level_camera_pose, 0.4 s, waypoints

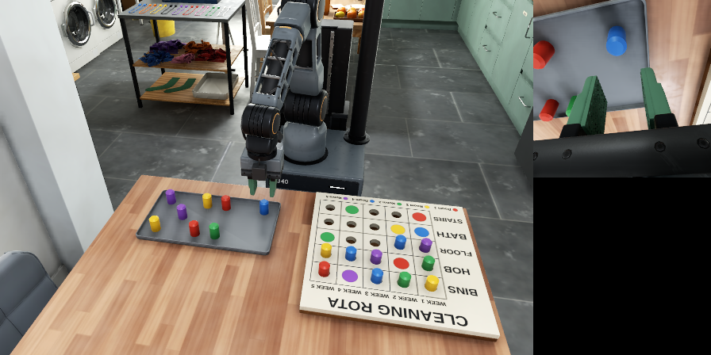R -17 633 822, 1 100 0, 98 -1 -18, 38. Base. Camera 1665, -1 59 81, 100 1 0
R496658456501600500598499482038 B500500500

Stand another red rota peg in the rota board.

R472664465500600500598500482038
